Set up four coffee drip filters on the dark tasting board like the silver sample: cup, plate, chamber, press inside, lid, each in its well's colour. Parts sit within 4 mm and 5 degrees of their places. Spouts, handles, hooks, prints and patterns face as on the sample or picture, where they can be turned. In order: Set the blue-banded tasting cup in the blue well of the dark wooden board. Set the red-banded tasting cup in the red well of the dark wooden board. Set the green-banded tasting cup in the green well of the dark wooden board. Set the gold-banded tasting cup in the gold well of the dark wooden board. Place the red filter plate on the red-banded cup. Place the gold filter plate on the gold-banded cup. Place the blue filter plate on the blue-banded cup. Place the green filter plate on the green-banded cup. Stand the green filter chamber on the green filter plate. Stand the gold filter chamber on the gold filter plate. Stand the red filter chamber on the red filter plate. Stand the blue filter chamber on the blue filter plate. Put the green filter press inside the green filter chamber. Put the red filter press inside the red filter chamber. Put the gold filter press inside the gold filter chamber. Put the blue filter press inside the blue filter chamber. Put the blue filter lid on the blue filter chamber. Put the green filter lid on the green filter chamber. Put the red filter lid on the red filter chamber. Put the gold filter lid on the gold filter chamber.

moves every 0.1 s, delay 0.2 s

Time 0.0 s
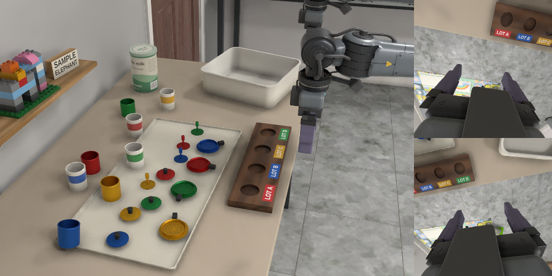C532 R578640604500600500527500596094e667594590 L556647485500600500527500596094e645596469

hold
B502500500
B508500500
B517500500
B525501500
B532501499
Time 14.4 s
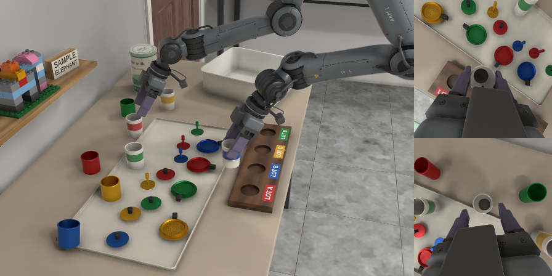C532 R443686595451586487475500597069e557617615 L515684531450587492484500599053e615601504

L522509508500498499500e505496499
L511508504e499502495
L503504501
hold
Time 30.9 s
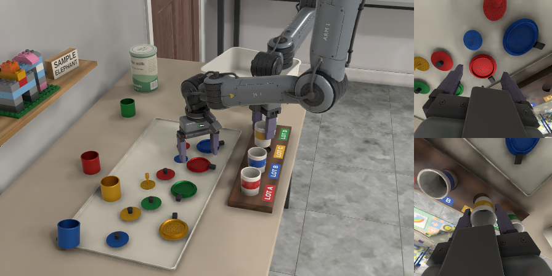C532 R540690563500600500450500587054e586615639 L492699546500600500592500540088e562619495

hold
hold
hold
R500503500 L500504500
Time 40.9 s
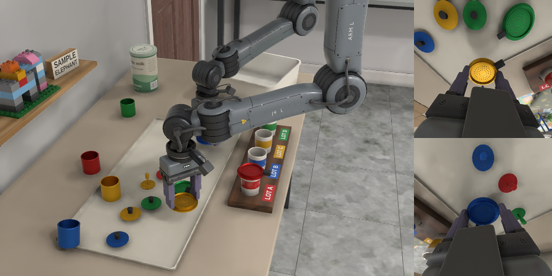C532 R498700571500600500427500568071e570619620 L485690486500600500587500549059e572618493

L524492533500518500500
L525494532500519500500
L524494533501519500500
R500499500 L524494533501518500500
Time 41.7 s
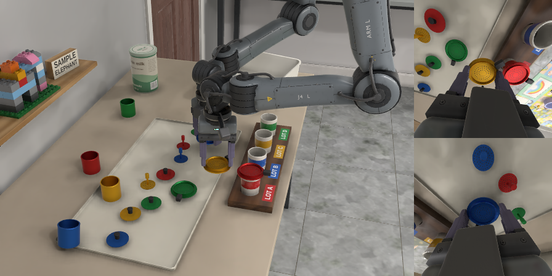C532 R498699571500600500427500568071e570619620 L506682515500600499600500494059e589614486

L524494533500519500500
L523493533500518500500
L524493533500518500500
L524494533501518500500
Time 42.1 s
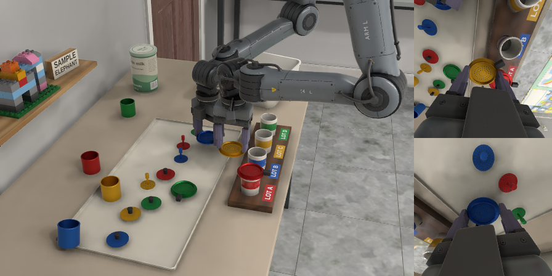C532 R498699571500600500427500568071e570619620 L517680530500600500594500466059e589613479

L524494533501518499500
L524494533500518499500
L524495533500518500500
L524499533500519500500
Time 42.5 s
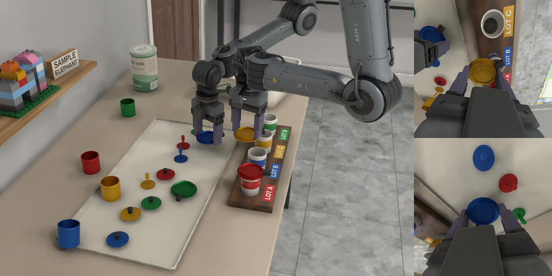C532 R498699571500600500427500568071e570619620 L527677545500600500581500441059e584614476

L523504531500518499500
L518510526501516499500
L513514519501513500500
L507514509500509500500
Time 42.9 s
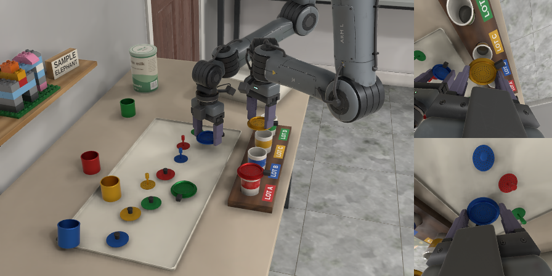C532 R498699571500600500427500568071e570619620 L538677559500600500561500421059e576616479

L502510503500505500500
L501505501
hold
hold
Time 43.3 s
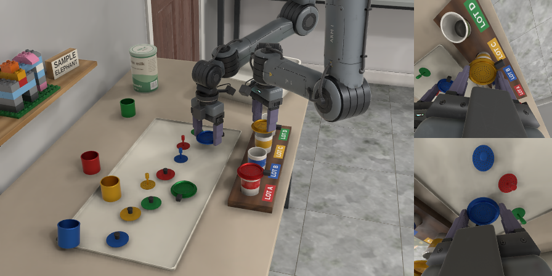C532 R498699571500600500427500568071e570619620 L540682563500600500551500414059e570617480

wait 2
L500503500
L501506500
L501508500500501500500
L501508500
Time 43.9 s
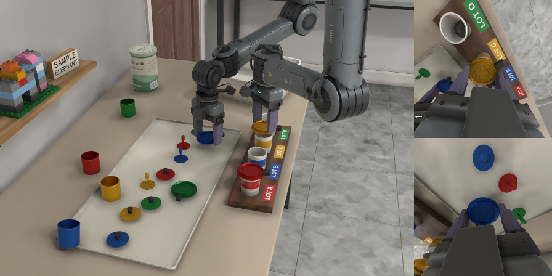C532 R498699571500600500427500568071e570619620 L540684563500600500551500414059e569617480

L500507500
L500506500
L500504500
L500503500500500500512
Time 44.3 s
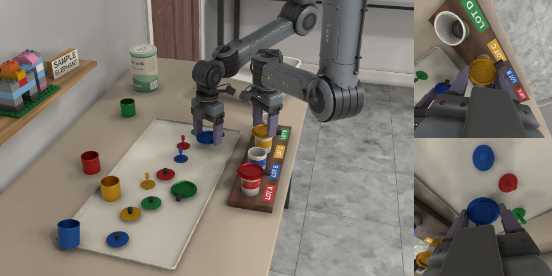C532 R498699571500600500427500568071e570619620 L541687563500600500551500414059e566617480

hold
hold
hold
R500500500 L500500500
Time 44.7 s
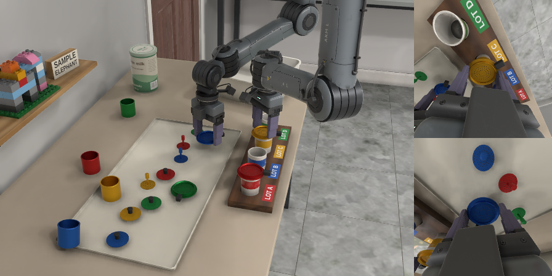C532 R498699571500600500427500568071e570619620 L541688563500600500551500414069e566617480

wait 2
R500495500 L500496500
R500488500 L500491500500500500508
R500482500 L500486500
R500479500 L500483500500500500517
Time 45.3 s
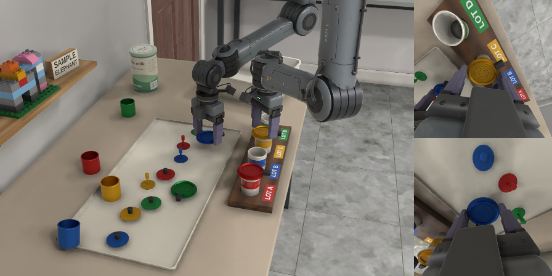C532 R498699571500600500427500568071e570619620 L541687563500600500551500414071e566617480

R500483500 L500487501
R500490500 L500492500
R500496500 L500496500
hold
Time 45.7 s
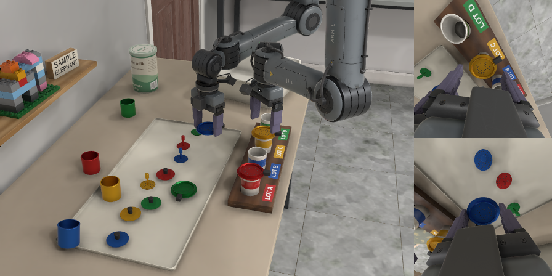C532 R498691571500600500427500568071e572619620 L541681563500600500551500414088e571617481

hold
hold
B504499503
B515496511
R497499501 B529491523
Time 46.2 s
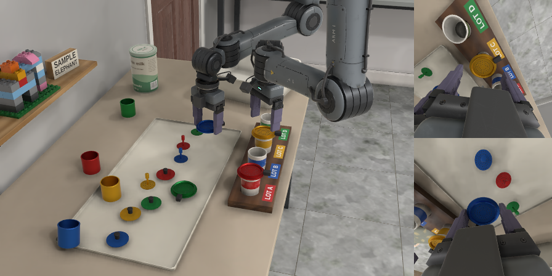C532 R499690571500600500427500568071e573619620 L541680563500600500551500414088e571617481

B542488533
B550486539
B553485541
B549486539
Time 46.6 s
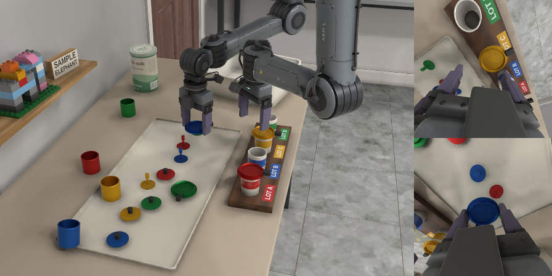C532 R487690570500600500423500563071e557619623 L530680564500600500556500417088e565617484

B541488532
B529492523
B514496511
hold
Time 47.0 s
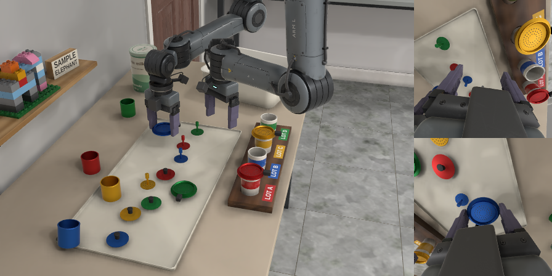C532 R463689567500600500416500554071e528619627 L506680566500600500565500424088e552617491

R505501500
hold
hold
hold
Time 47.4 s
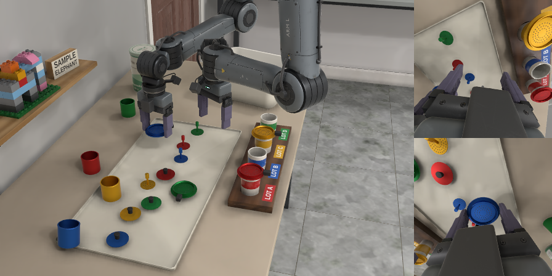C532 R461690565500600500415500552071e524619628 L504680566500600500567500426088e550617491

hold
L498502493500498500500
L493505485500495500500
L488508474500492500500
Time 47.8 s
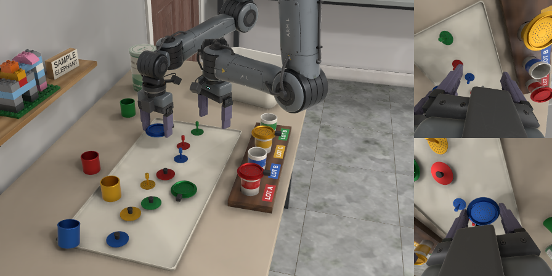C532 R460689566500600500415500552071e524619628 L504680566500600500567500426088e550617491

L485510467500489500500
L483512460500486500500
R501500499 L481514457500485500500
R507499497500502500500 L480514455500485500500
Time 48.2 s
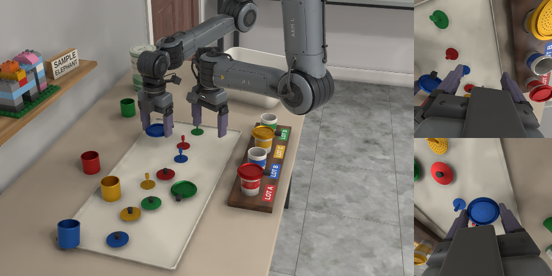C532 R460689566500600500415500552071e524619628 L499684555500600500575500434088e553616487

R515498495500505500500 L480514455500485500500
R526497491500508500500 L481515455500485500500
R535497487500510500500 L481515456500486500500
R542496483500512500500 L483515462500487500500
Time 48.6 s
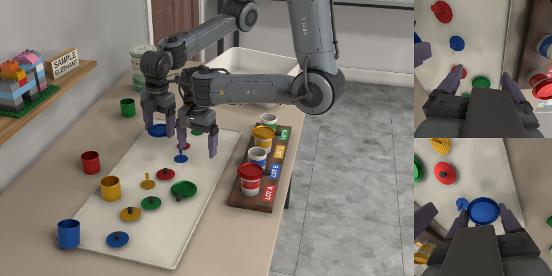C532 R464689564500600500417500555071e525619629 L490690535500600500588500453088e559614484

R545495482500513500500 L486515470499489501500
R547495482500514500500 L491512482499493501500
R547495482500514500500 L496509491500496500500
R547495482500514499500 L499505497500498500500
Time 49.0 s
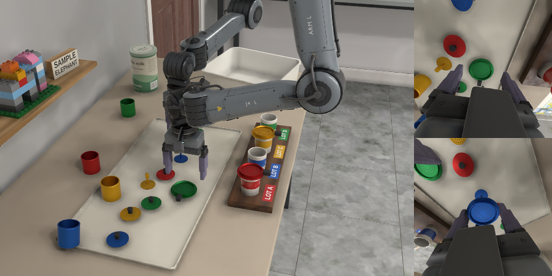C532 R481687557500600500428500569071e529618634 L483697519500600500596500472088e559614485

R547495482500514499500
R546494481500514500500
R546495481500514500500
R547495482500514500500
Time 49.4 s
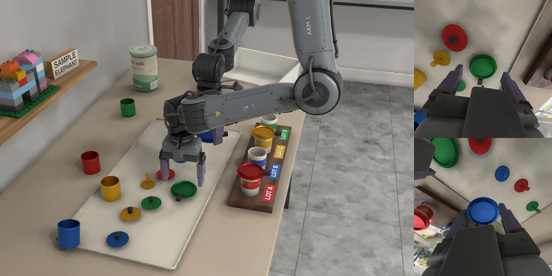C532 R503685549500600500445500583071e527618635 L482699516500600500597500476088e558614484

R546496482500513500500
R540499484500512499500
R532502487500510499500
R522505492500506500500
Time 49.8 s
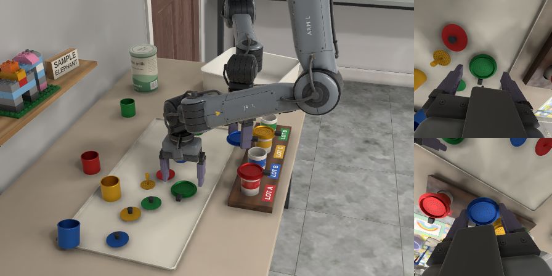C532 R523683542499600500464499593071e524619630 L482699516500600500597500475088e558614484

R511506496500504500500
R503503498
hold
hold
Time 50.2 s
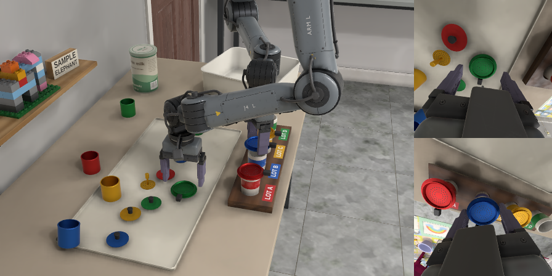C532 R533685537500600501475499597071e526619625 L482699516500600500597500475088e558614484

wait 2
R500503500 L500505500
R500507500 L500510500
R500508500 L500512500
R500508500 L500513500
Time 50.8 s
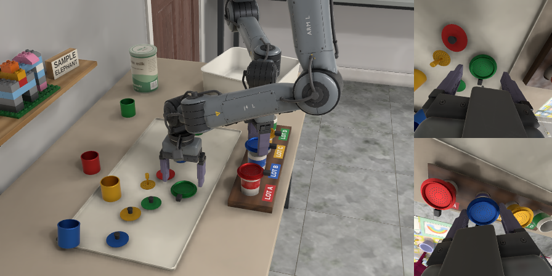C532 R534685537500600501475500597071e526619625 L482700516500600500597500475088e558614483

R500507500 L500512500
R500505500 L500509500500500500476
R500504500 L500506500
R500503499499500500513 L500504500
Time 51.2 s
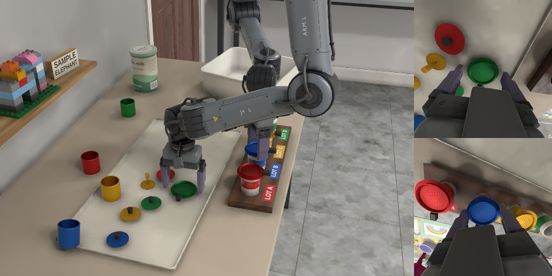C532 R534689537500600501475499597071e528619625 L482706516500600500597500475088e555614481

L500502500
hold
hold
L500500500
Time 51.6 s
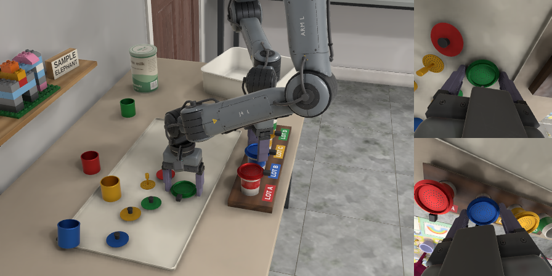C532 R534690537500600500475500597075e528619625 L482708516500600500597500475072e554614481

L500500500500500500493
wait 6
R500489500
R498478502500500500496
R490475509
R481478517501500500490 L500499500
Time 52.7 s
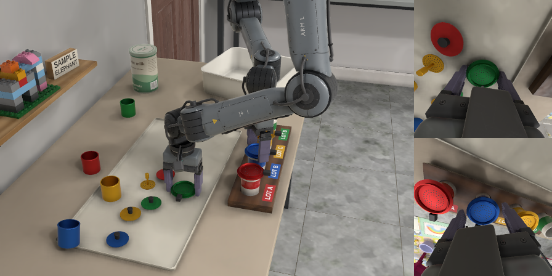C532 R534688537500600500475500597084e528619625 L482708516500600500597500475071e554614481

R471487525 L500493501
R465495531500500500492 L501485502500499500500
R463501534 L506478507500494500500
R462503535 L511474512500489500500
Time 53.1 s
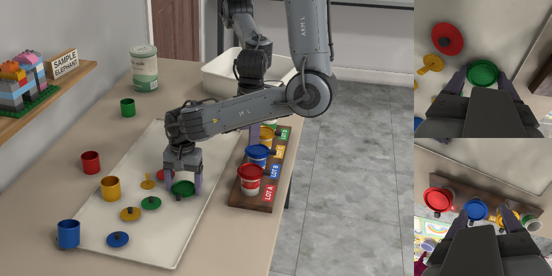C532 R525679544500600500475500597074e523618633 L482706516500600500597500476071e554614481

R462504534 L517476519500485500500
R462504533 L522480524500483500500
R462504532 L525485527500483500500
R462505533 L526489528500483499500
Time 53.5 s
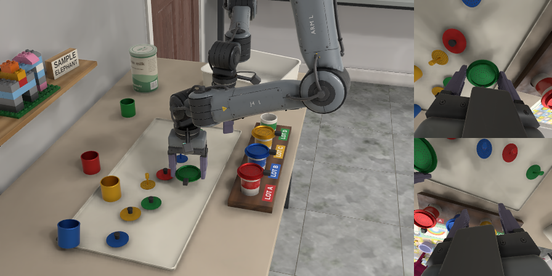C532 R508680559500600500475500597068e528616646 L487696521500600500600500491071e563613485

R461504533 L526491529500483499500
R461504533 L526492529500483500500
R461504533 L526492529500483500500
R461504533 L527492529500483500500
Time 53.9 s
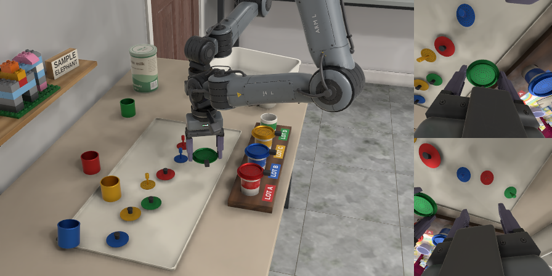C532 R491682574500600500475500597068e539614649 L498690534501600500598499517071e567611481

R461504534 L527492530500483500500
R461504534 L527492530500483500500
R462504534 L527492530501483500500
R462503534 L527492530501483500500
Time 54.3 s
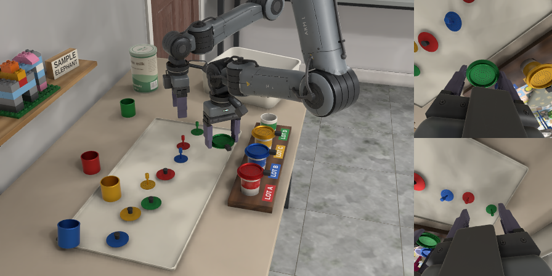C532 R474684589500600500475500597068e546614641 L510687547500600500590500543071e560611475

R461503533 L528492530500483499500
R461503534 L527492530500483499500
R461503534 L527492530500483500500
R462504533 L527493530500483500500
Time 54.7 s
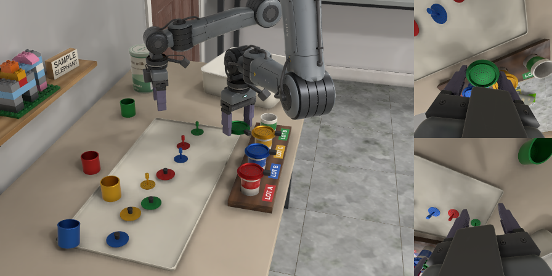C532 R457685604500600500475500597068e542617631 L522683560500600500576500565071e549613476

R462504533 L527493529500483499500
R463505533 L528494530500483499500
R467506529 L528497530500483500500
R474508523 L526501529500483500500
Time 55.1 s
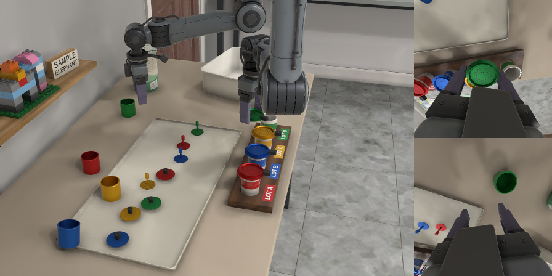C532 R440687619500600500475500597068e529619626 L534680573500600500556500583071e539617485

R484509514 L522508523501485499500
R493508507 L517513517501488499500
R498505502 L509513508500492500500
L503509503500495500500
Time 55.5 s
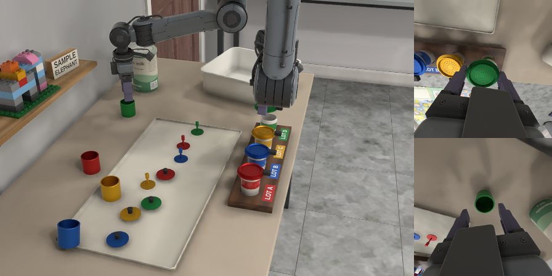C532 R428690629500600500475500597068e517618627 L545681586500600500533500594071e539618498

L500505501
hold
hold
hold
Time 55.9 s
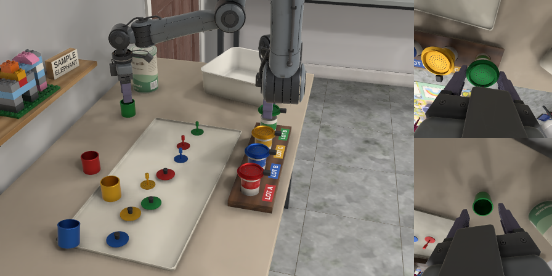C532 R427692629500600500475500597068e516618627 L547685588501600500524500597071e542619501

hold
R500506500 L499502500
R500513500 L499506500
R500517500 L500508500
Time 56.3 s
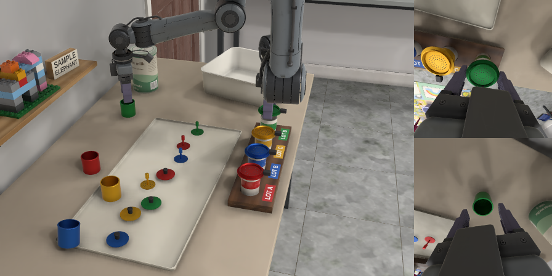C532 R428692629500600500475500597068e516618627 L547685588500600500525500597071e542619501

R500518500 L500508500
R500515500 L500507500
R500511499500500500476 L500505500
R500508499 L499504500
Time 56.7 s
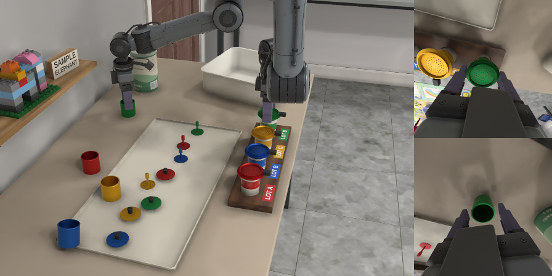C532 R428700629500600500475500597068e515618627 L547689588501600500525500597071e545618502

R501506500 L499503500500500500512
L500502500
hold
R500500500
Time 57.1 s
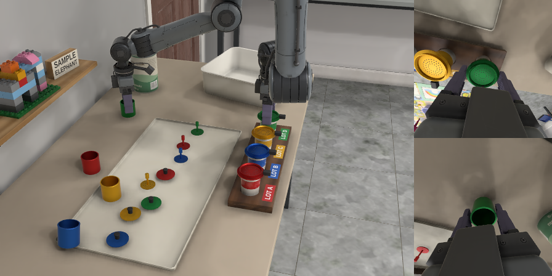C532 R428703629500600500475500597053e513618628 L547690588501600500525500597071e546618502

hold
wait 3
R500493500 L500488500
R503485499 L498477499500500500496
R512479495500499500500 L488475492
